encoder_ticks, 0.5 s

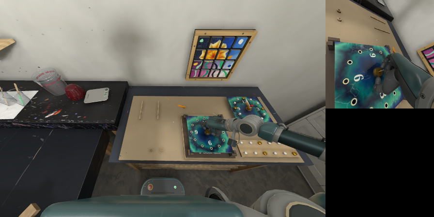R joints 67 87 -101 120 84 -26 -20, 384 -263 857, 0 0 -100, 67 74 0, 18, tips 17 24 106, 17 70 108, 6 44 74, -10 40 66, -21 39 60. Torso joints 729. Base. Head 0 54. Camera 125 -5 1440, 59 0 -81, 0 -100 0
2806,3039,902,3413,2999,1757,1818,18,17,24,106,17,70,108,6,44,74,-10,40,66,-21,39,60,729,0,0,2048,2049,2662

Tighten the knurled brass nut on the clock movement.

2857,2927,912,3249,3403,1456,1085,18,17,24,106,17,70,107,6,44,74,-10,40,66,-21,39,60,730,0,0,2048,2049,2661
